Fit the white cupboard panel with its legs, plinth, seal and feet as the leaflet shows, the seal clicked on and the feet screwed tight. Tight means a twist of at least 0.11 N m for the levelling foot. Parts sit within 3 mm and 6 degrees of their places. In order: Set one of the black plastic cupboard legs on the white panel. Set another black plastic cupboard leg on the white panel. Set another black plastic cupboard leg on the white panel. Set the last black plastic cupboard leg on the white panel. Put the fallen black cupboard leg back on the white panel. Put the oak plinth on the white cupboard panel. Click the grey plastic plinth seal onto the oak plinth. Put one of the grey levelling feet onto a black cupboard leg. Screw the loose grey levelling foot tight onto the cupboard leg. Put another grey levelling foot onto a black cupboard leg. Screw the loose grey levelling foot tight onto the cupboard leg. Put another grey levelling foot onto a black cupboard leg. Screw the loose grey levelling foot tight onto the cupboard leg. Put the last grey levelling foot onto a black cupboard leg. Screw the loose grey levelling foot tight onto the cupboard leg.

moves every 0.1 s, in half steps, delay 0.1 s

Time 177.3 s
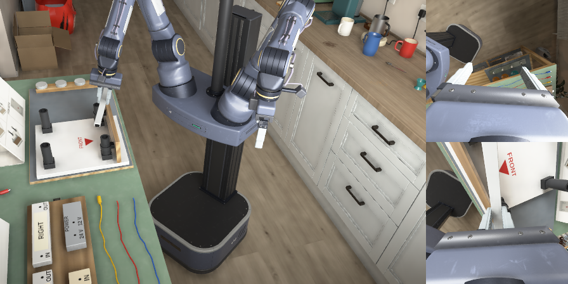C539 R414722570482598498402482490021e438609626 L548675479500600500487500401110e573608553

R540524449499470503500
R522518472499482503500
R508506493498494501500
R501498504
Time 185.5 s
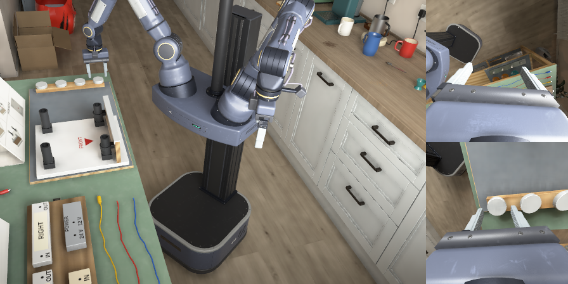C539 R386746661500600500406500467062e422619648 L548675479500600500487500401110e573608553

hold
R502500499
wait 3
R503512501
R503524501
R502528499
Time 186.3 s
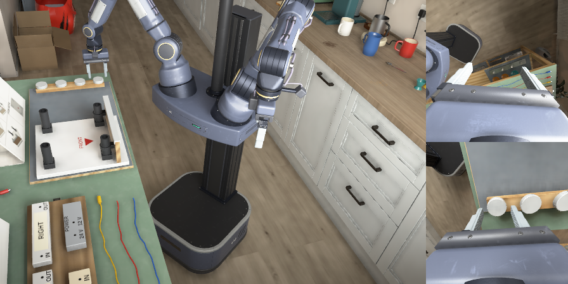C539 R386747661500600500406500467062e422620648 L548675479500600500487500401110e573608553

R502522499
R503512501
hold
hold
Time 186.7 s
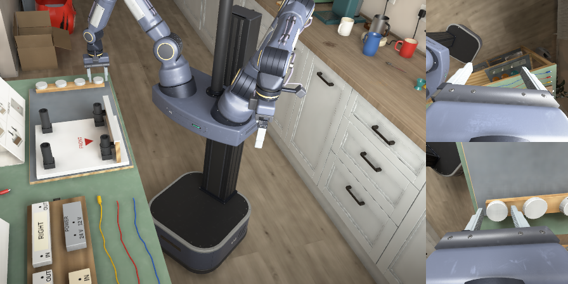C539 R386752661500600500406500467062e418623649 L548675479500600500487500401110e573608553

R500498500500500500473
hold
hold
R503500501
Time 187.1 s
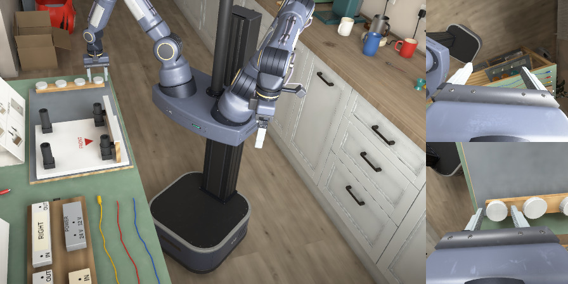C539 R386752661500600500406500467062e418623649 L548675479500600500487500401110e573608553

hold
hold
hold
hold
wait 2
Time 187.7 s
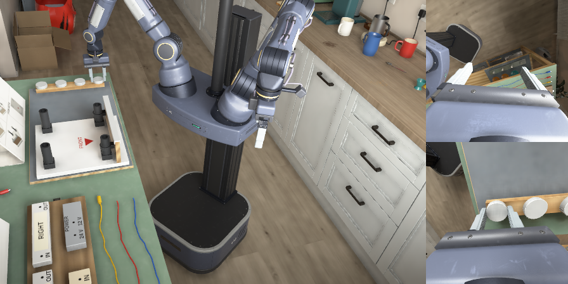C539 R386752661500600500406500467046e418623649 L548675479500600500487500401110e573608553

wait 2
R501460502500484500500
R502420499500470500500
R504392492501460502500
R507388483500456500500
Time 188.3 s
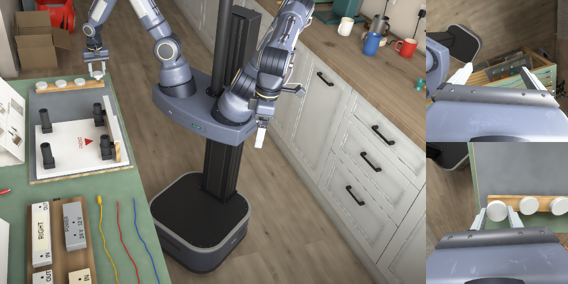C539 R386741661500600500411500454046e424618649 L548675479500600500487500401110e573608553

R513400464499456498500
R516412442499456498500
R525438418500456500500
R528462400500456500500
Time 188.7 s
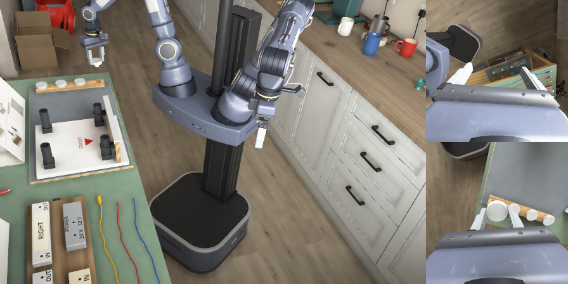C539 R389721652500600500430500429046e443609649 L548675479500600500487500401110e573608553

R531482391499456498500
R530494393499456498500
R531500391498456501500
R533500390498456501500
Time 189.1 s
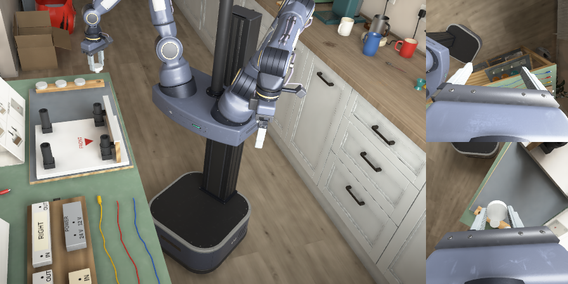C539 R395718629500600501456501410046e449607650 L548675479500600500487500401110e573608553

R533500390497456499500
R531500391499456498500
R531500391499456498500
R531498392498458501500
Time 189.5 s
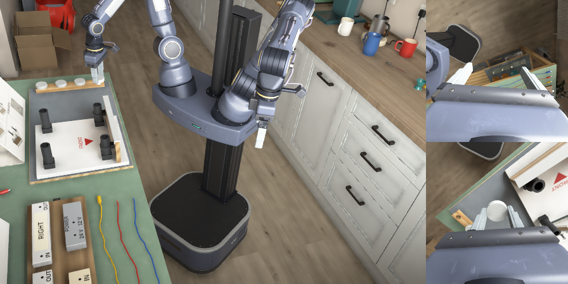C539 R401718606500600501486501401046e445608648 L548675479500600500487500401110e573608553

R533498390498456501500
R531498391498456501500
R530500393499456498500
R531500391499456498500
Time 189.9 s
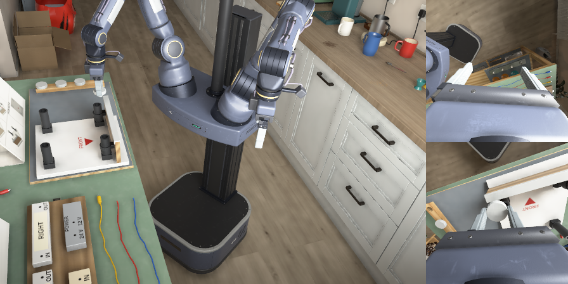C539 R408718583500600501518501402046e435611641 L548675479500600500487500401110e573608553

R531500391498456501500
R533500390498456501500
R531502392498456501500
R531504392500456500500
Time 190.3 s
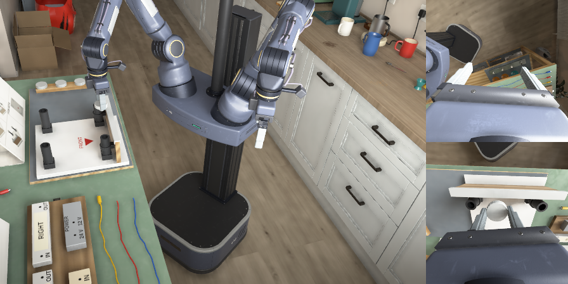C539 R414718560500600501548501412046e425616627 L548675479500600500487500401110e573608553

R531510392500456500500
R531514392498456501500
R525516411498464501500
R520514432498472501500
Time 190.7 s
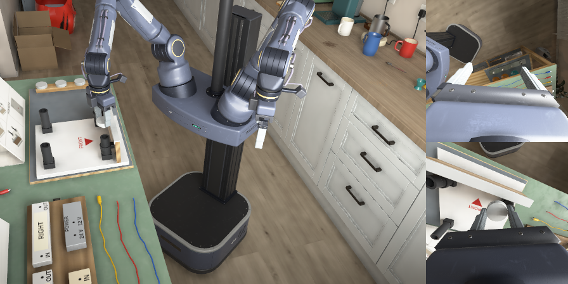C539 R420721538500600501573501431046e419623608 L548675479500600500487500401110e573608553

R512510460497482499500
hold
hold
R501498502
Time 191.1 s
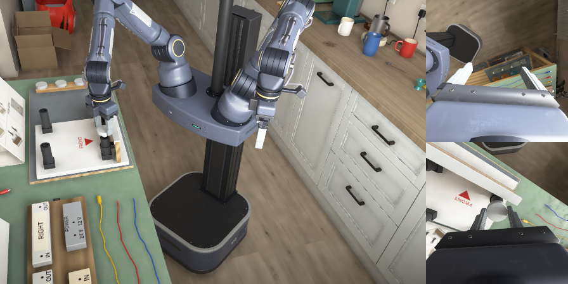C539 R422723531500600500580500439046e418628600 L548675479500600500487500401110e573608553

R501500502
R501504502
R499508504
R499510504
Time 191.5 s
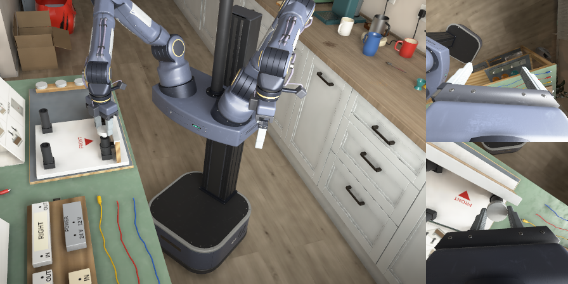C539 R422723531500600500579500439046e418628600 L548675479500600500487500401110e573608553

R499510503
R501508502
R501506502500508500500
R503502501500546500500
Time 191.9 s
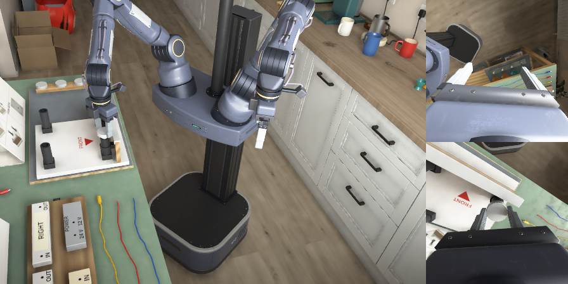C539 R422725531500600500579500439046e418629599 L548675479500600500487500401110e573608553

R501502502500588500500
R501502502500612500500
R501502502500618500500
R501502502500616500500
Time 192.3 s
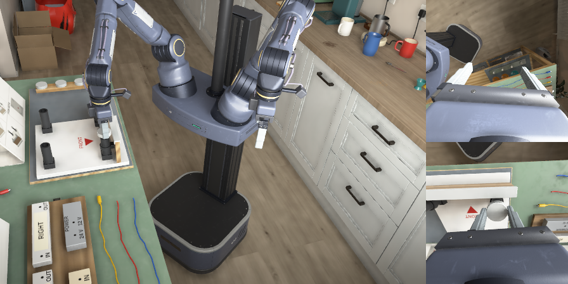C539 R422726531500600500529500404046e421627598 L548675479500600500487500401110e573608553

R501502502500620500500
R501502502500616500500
R501502502498618501500
R501502502498618501500
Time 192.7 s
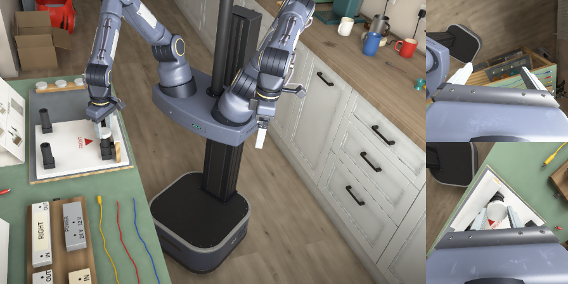C539 R422726531500600500449501414046e427624596 L548675479500600500487500401110e573608553

R500502500498620501500
R500502500500618500500
R500502500498620501500
R501502502498620501500
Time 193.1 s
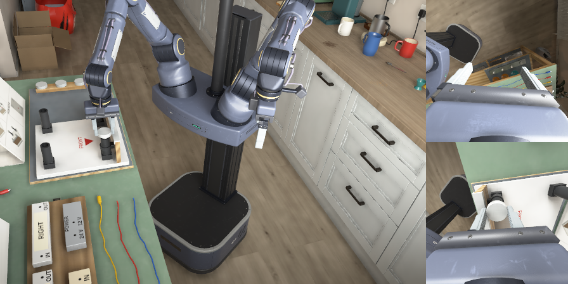C539 R422726531500600500402500480046e433621593 L548675479500600500487500401110e573608553

R501502502498618501500
R501502502500616500500
R501502502500618500500
R501502502498616501500e544496479
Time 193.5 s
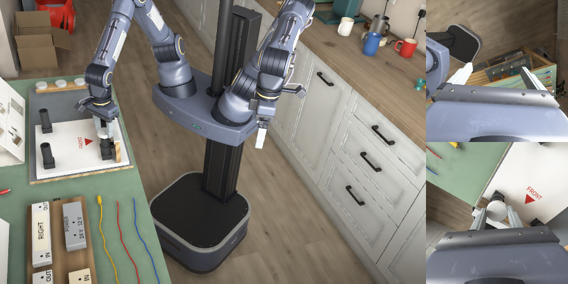C539 R422726531500600500420500560046e440620590 L548675479500600500487500401110e573608553

R501502502498620501500
R501502502500616500500
R501500502500618500500
R501500502498618501500
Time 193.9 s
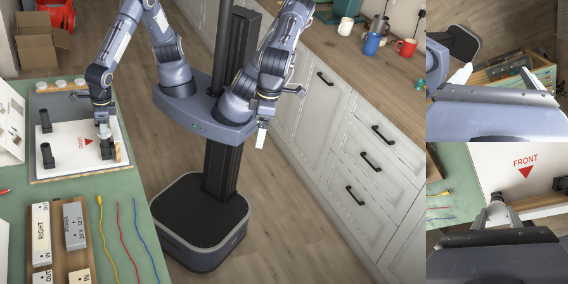C539 R422726531500600501491499600046e449619587 L548675479500600500487500401110e573608553

R501500502498616501500
R501500502498616501500
R501500502498614501500
R501500502498616501500
